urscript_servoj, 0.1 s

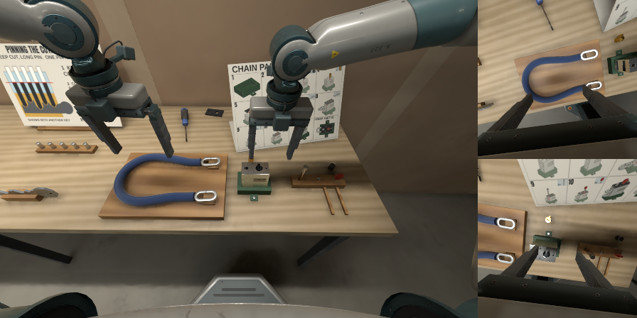R joints 115 29 -106 123 -73 75 -90, 468 -87 136, 0 0 -100, -1 -100 0, 96. L joints -34 138 42 130 119 -64 59, 440 244 183, 0 -1 -100, -9 -100 1, 128. Torso joints 636. Base. Head 0 50. Camera 131 2 517, 64 0 -77, 0 -100 0
servoj([2.0130, 0.5017, -1.8503, 2.1482, -1.2756, 1.3146, -1.5791]) # right
rq_move(64) # right
servoj([-0.5937, 2.4037, 0.7363, 2.2758, 2.0805, -1.1239, 1.0282]) # left
rq_move(0) # left
set_torso([0.636])
set_base([0.000, 0.000, 0.0000])
set_head([0.0002, 0.8726])

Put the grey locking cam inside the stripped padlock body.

servoj([1.9966, 0.6364, -1.8929, 2.1165, -1.3096, 1.3443, -1.7382]) # right
rq_move(144) # right
servoj([-0.5923, 2.4037, 0.7368, 2.2756, 2.0817, -1.1254, 1.0279]) # left
